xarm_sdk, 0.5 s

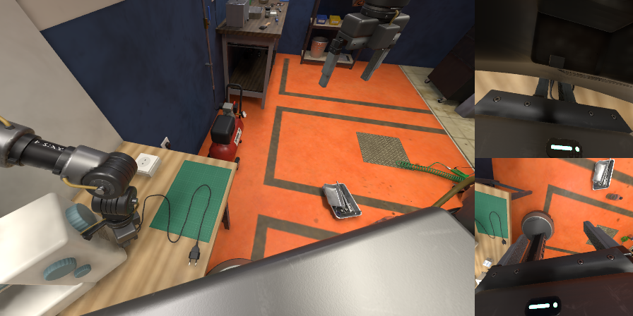R 451 -381 408, 0 0 -100, 0 -100 0, 110. L 334 292 35, -16 34 -93, 90 44 0, 18. Camera 123 -20 621, 59 -16 -79, -26 -97 0
right.set_servo_cartesian([450.8, -381.0, 408.1, -179.9, 0.1, 0.0])
right.set_gripper_position(850)
left.set_servo_cartesian([334.2, 292.4, 34.6, 179.8, -22.1, 116.1])
left.set_gripper_position(137)

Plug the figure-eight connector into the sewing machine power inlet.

right.set_servo_cartesian([450.3, -379.4, 408.8, -180.0, 0.0, -0.1])
left.set_servo_cartesian([335.0, 290.0, 34.2, 179.9, -22.1, 116.0])
left.set_gripper_position(0)
